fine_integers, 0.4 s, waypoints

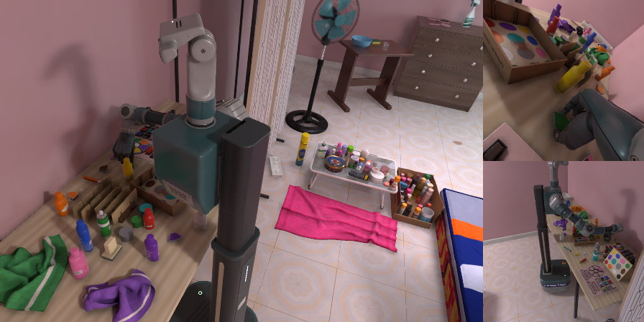R 561 -145 15, 0 0 -100, -45 89 0, 17, tips 15 24 124, 15 68 126, 7 44 68, -9 40 60, -21 40 55. Base. Camera -438 600 988, 40 -68 -61, -82 -56 9
56093,-14517,1549,7291,-30532,40,1695,1467,2385,12418,1491,6771,12556,671,4389,6816,-938,3993,6035,-2118,3956,5494,0,0,0

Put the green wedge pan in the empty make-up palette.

56089,-14521,1967,7292,-30532,39,186,1499,3195,12242,1597,5897,12367,670,4388,6555,-1040,4097,5871,-2117,4060,5326,-7,10,1
